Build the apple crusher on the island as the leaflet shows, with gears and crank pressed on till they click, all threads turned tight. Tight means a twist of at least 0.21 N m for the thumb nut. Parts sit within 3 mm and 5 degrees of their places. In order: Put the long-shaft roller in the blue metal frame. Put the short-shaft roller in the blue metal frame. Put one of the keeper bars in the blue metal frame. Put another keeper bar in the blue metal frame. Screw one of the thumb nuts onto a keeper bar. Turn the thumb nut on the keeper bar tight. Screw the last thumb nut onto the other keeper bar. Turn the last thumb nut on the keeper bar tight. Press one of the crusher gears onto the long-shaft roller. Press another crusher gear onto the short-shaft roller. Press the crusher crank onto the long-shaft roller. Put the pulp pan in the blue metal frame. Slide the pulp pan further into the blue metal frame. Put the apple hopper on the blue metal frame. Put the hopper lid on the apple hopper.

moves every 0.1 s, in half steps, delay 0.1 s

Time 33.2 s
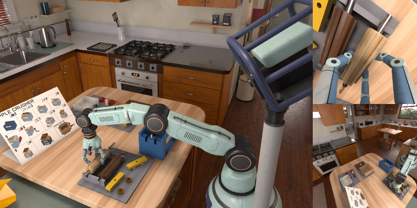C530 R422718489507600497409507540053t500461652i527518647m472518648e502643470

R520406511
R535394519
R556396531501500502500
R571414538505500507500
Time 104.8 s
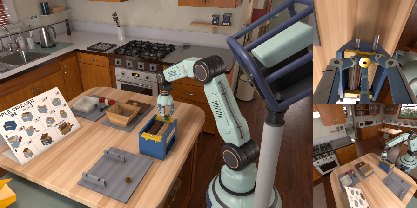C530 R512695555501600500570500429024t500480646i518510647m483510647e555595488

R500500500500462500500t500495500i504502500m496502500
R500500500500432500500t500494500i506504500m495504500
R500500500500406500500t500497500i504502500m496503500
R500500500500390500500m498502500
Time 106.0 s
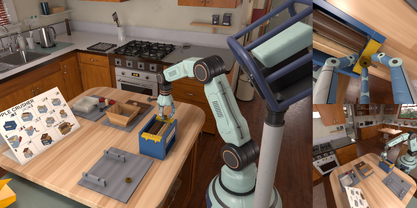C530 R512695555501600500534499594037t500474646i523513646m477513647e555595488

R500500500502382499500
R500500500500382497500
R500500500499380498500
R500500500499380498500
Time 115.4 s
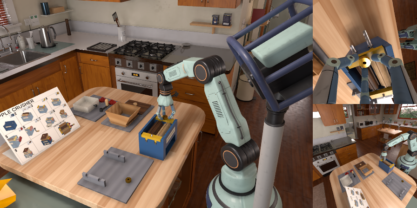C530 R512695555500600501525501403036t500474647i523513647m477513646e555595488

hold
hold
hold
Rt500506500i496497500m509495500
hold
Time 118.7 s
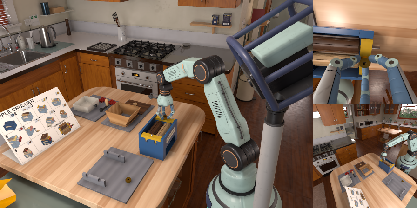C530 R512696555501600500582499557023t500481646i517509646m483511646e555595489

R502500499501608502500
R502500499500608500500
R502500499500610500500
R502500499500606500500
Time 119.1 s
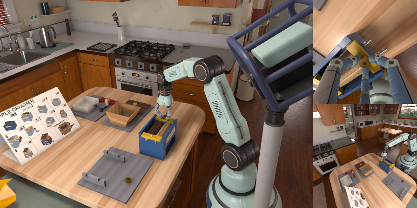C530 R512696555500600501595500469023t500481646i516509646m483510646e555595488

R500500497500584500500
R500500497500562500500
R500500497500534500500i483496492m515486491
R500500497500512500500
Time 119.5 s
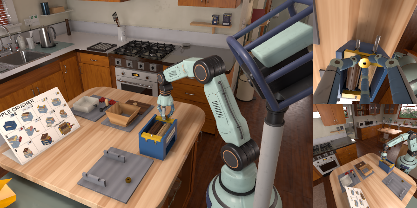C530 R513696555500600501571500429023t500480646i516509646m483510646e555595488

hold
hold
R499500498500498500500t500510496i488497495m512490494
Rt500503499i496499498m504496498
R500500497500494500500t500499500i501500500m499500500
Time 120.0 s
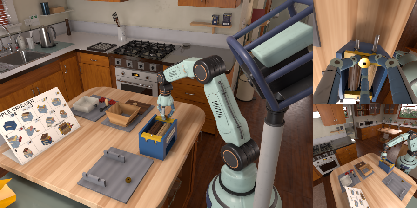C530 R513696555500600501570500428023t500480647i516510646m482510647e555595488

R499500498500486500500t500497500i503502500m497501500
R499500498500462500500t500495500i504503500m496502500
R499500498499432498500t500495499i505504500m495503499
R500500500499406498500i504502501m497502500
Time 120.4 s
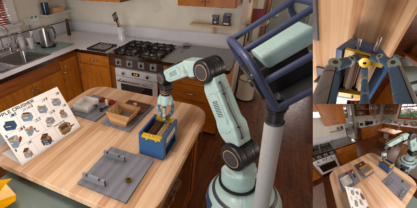C530 R512696555500600501583500444031t500476647i520512646m479511647e555595488

R501500502500390500500
R501500502500384500500
R500500500502382499500
R500500500502384499500
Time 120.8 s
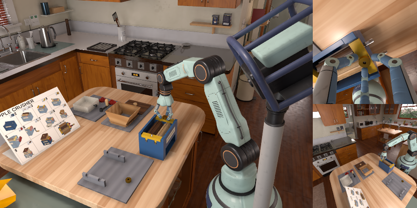C530 R513696555501600501595499532037t500473646i523513647m477513647e555595488

R500500500500384500500
R500500500499384498500
R500500500499384498500
R500500500500384500500
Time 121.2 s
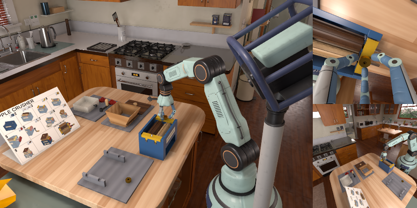C530 R513696555501600500546499589037t500473646i523513647m477513647e555595488

R500500500500384500500
R500500500502382499500
R500500500502382499500
R500500500499382498500
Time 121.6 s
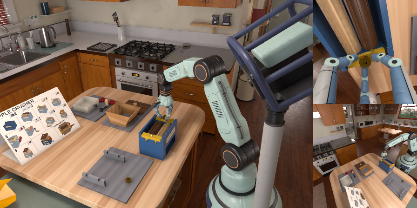C530 R512696555500600501452499588037t500473646i523513647m477513647e555594488

R500500500499384498500
R500500500500386500500
R500500500502386499500
R500500500500382497500
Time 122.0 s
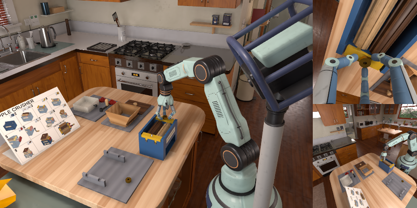C530 R513696555500600501402500522037t500473646i523513647m477513647e555595488

R500500500500382497500
R500500500500382500500
R500500500500384500500
R500500500500382500500
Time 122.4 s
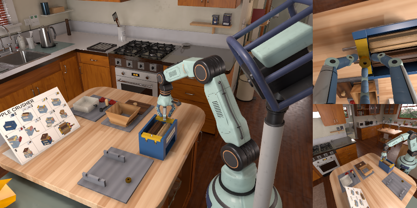C530 R513696555500600500421500439037t500473646i523513647m477513647e555595488

R500500500500382497500
R500500500500384497500
R500500500500388500500
R500500500500408500500
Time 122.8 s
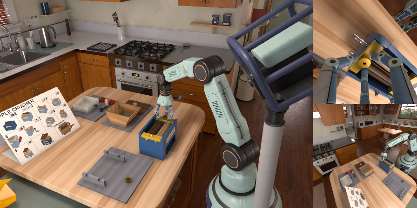C530 R512696555501600500495500400037t500473646i523513647m477513647e555595488

R500500500500434500500
R500500500500464500500
R500500500
hold
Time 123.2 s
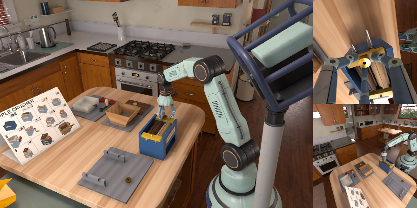C530 R513696555500600500526500404037t500473646i523513647m477513647e555595488

hold
Rt500510501i495497500m505498500
hold
R500500500500502500500t500506501i495497500m505497500
R500500500500504500500t500499500i495497500m505497500
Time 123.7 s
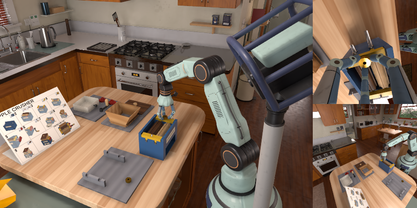C530 R512696555500600500526500403028t500479648i519511647m480512647e555595488

R499500498500514500500t500508497i493496497m507496497
R499500498500526500500t500520490i480489488m520488488
R500502500500548500500t500528485i471484479m528483480
R500500500500570500500t500523488i476487484m522486485
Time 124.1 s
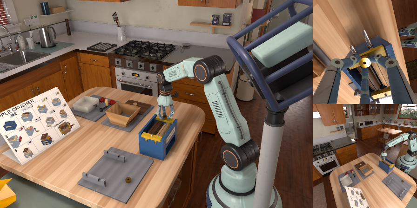C530 R512696555500600500511500401023t500481647i517509646m483510646e555595488

R502500499500590500500t500520490i478488486m520488487
R500500497500602500500i478487486
R500498497500608503500t500522489i477486485m523487486
R499498498500610503500t500524487i474484482m526485483
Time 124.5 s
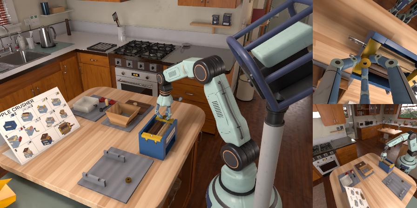C530 R512696555501600501446501416022t500481647i516509646m483510646e555595488

R499500498500610500500t500527484i471483478m529484479
R499500498500610500500t500528484i469482477m530483478
R499498498500608503500
R499498498500610503500i469481476
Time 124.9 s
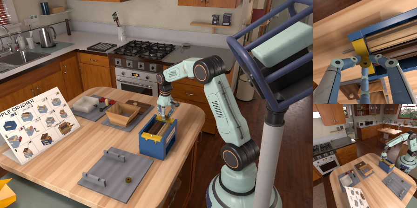C530 R512696555501600501402501481022t500482646i516509646m483510646e555595488

R499498498498612501500
R499498498500608500500
R499498498501608502500
R499498498501606502500
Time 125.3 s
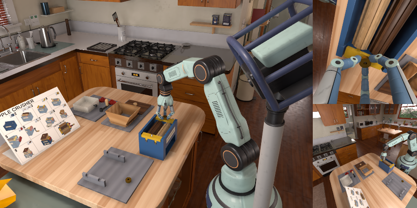C530 R513696555501600500419501559022t500482646i517509646m484510646e555595488

R497498500500588503500
R498498501500564500500t500525486i472483479m527483481
R498498501500550500500t500521489i476486484m522486485
R497498500501540502500t500523487i472484481m524484483
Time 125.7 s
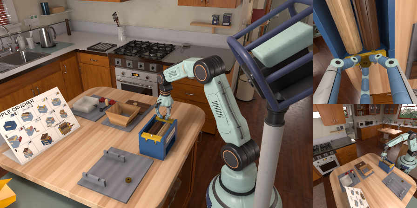C530 R513696555501600500469500595022t500482646i518509646m484511646e555595489

R498498501501536502500t500526485i469483477m527482480
R498498501501536502500t500528484i467482475m528480478
R498498501500534500500
R498498501500532500500i466484476
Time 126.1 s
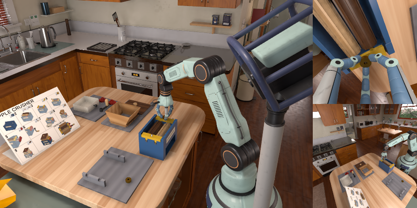C530 R513696555500600500492500600022t500482646i519507646m486512645e555595488

R498498501500526500500t500527484i466485476m526478479
R498498501501518502500
R500498500503512500500t501522489i472492483m519478485
R500498500502512499500t501520490i474494485m517479486
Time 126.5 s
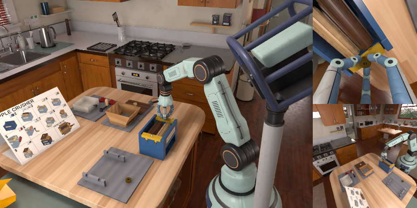C530 R512696555500600500509500600021t500482646i518505646m486514645e555595489

R501498502500512500500t501522488i471493483m519477484
R501498502500514500500t501524486i468492480m521475481
R501498502500522500500t501525486i467493480m522474480
R501498502500528500500t501525486m521473480
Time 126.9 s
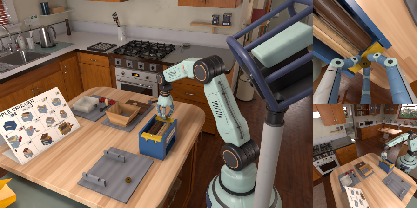C530 R512696555501600500521500598021t500482646i518504646m486514646e555595489

R503498500501524502500t501525486i467494480m521472480
R503498500501518502500
R503498500500514500500t501524486i467496480m520471480
R503498500500514500500
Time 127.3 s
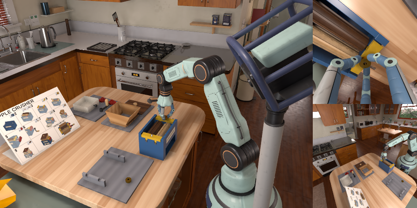C530 R512696555500600501534499594021t500482646i518504645m486514646e555595488

R503498500500514500500t501524486i466497480m519470480
R503498500500512500500
R502500499500496500500
Rt501524486i466499480m519469479
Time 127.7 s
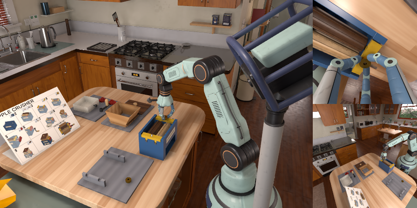C530 R512696555500600500538500592021t500482646i517505645m485513646e555595488

Rt501524487i466499480m519469479
Rt501524487i466499480
Rt501524487i466499480
R503500500500504500500t501525486i464497478m524470477
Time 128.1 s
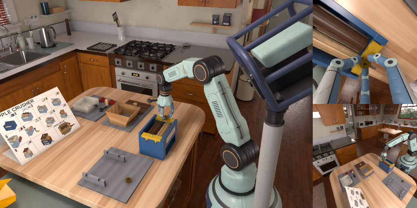C530 R512696555500600500537499593021t500483646i517506645m482511646e555595488

R503500500500510500500t501525485m524470476
R503498500500516500500t501525485i464497477
R503500500500518500500t501525486i464498478
R503500500500514500500t501525485
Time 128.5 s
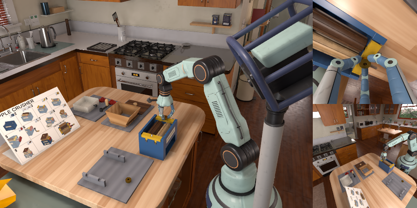C530 R512696555501600500544499590021t500483646i516506645m482510646e555595489

R503498500500510500500t501526485i463498477
Rt501525485i463499477
Rt501525485m525470475
Rt501525485
Rt501525485
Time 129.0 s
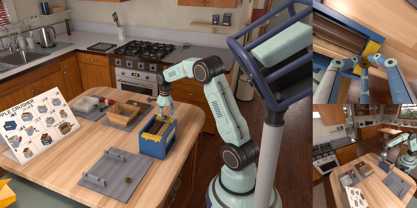C530 R512696555501600500547499588021t500483646i516506645m482510646e555595489

Rt501526485
Rt501514493i479496489m516483489
Rt500499500i499500500m501500500
Rt500498500i502501500m498501500
Rt500496500i503503500m496501500
Rt500490500i507508500m490504500
Rt500488500i509510500m491504500
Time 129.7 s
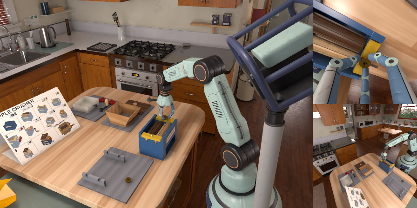C530 R512696555501600500548499588028t500479646i520507646m480512646e555595489

Rt500491500i507508500m495503500
Rt500497500i503504500
hold
Ri500500501
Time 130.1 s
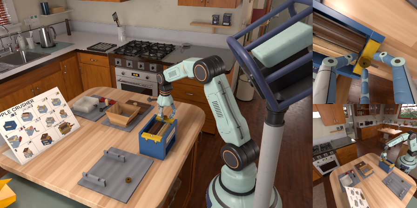C530 R512696555501600500548499588046t500469646i527515646m473516646e555595489

R500494500
R502484499
R500474497
R498468497
R486464483501496502500
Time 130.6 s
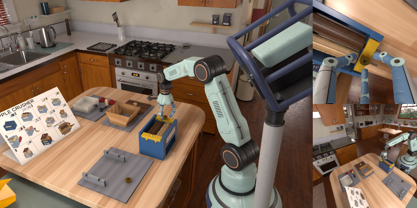C530 R512693555500600501548499588046t500469646i527515647m473516646e556594487

R467462457502488503500
R449466428506480505500
R437472410512476511500
R432478396517472517500
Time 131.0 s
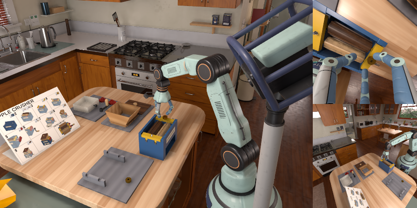C530 R504684544497600504539497592046t500469646i527515647m473516646e558589476

R433484391518470522500
R437488390514472520500
R438494387509472516500
R441502388504470509500
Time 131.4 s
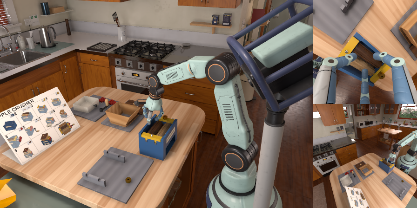C530 R491681524483598514521490597046t500469646i527515647m473516646e563584464

R441508385498470501500
R444514385493470490500
R446524384489470481500
R451534388488472476500
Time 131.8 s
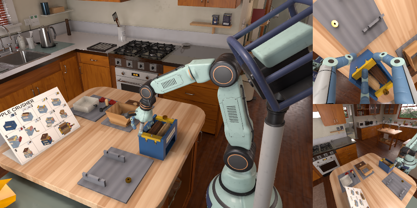C530 R478683499480597510500489599046t500469646i527515647m473516646e562584459

R455546390490472475500
R461564396492474479500
R467582408494478485500
R477592428496482491500
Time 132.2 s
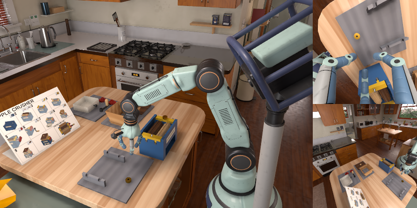C530 R468695472497600502476498597046t500469646i527515647m473516646e544591457

R486592456498488497500
R493578476
R498558490498498501500
R499532496
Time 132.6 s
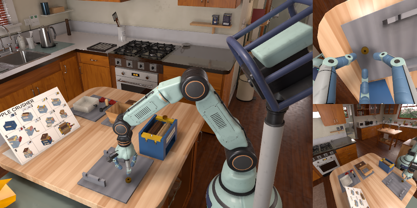C530 R465711464500600500469500595046t500469646i527515647m473516646e535596456

R500512500500498500500
R500502500
hold
hold
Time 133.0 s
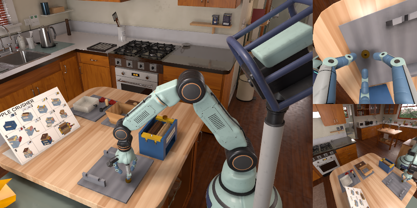C530 R465715463500600500468500595046t500469646i527515647m473516646e533598456

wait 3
R501520504
R503538508
R503546508
R502542506
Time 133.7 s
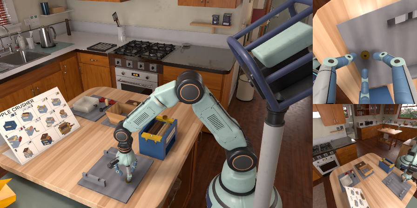C530 R465719464500600500468500595046t500469646i527515647m473516646e531599457

R502532503
R501524502
R500518500
R500514500
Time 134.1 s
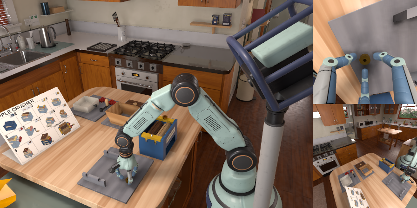C530 R466727465500600500468500595046t500469646i527515647m473516646e528602457

R500508500
hold
hold
R500500500
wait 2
R500502500
R500504500
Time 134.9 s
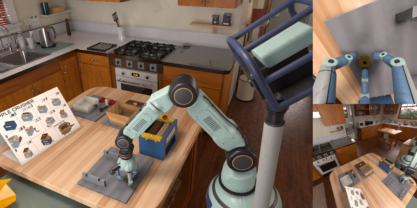C530 R466729465500600500468500595046t500469646i527515647m473516646e526603458

R500504500
R500504500
R500500500
hold
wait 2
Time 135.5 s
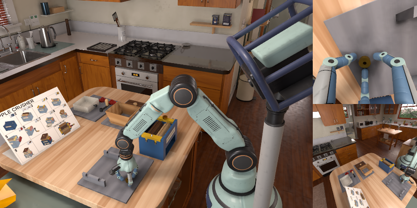C530 R466729465500600500468500595046t500469646i527515647m473516646e526604458

hold
hold
R500498500i499500499
R500496500
hold
Ri501500500
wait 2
Rt500505500i497498500m504498500
hold
